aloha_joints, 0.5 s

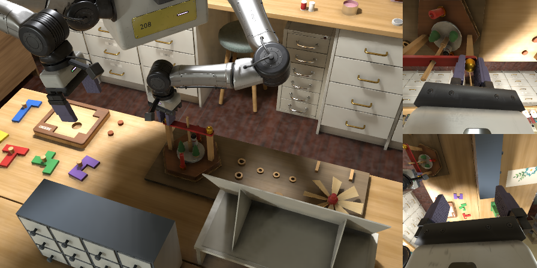R joints -7 122 15 127 -62 64 -1, 389 -343 525, 18 12 -98, 66 -75 3, 94. L joints 68 -3 -112 120 -120 84 68, 199 -82 189, 0 -1 -100, -87 -49 1, 21. Torso joints 741. Base. Camera 1169 -419 1149, -63 30 -72, 47 88 -5
[1.183, -0.046, -1.955, 2.101, -2.090, 1.468, 1.194, 0.22, -0.130, 2.127, 0.263, 2.223, -1.090, 1.111, -0.021, 1.00, 0.741, 0.000, 0.000, 0.000]

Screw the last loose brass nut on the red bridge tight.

[1.360, -0.130, -2.078, 2.100, -2.008, 1.277, 0.242, 0.14, -0.129, 2.127, 0.264, 2.222, -1.088, 1.112, -0.022, 1.00, 0.741, 0.000, 0.000, 0.000]
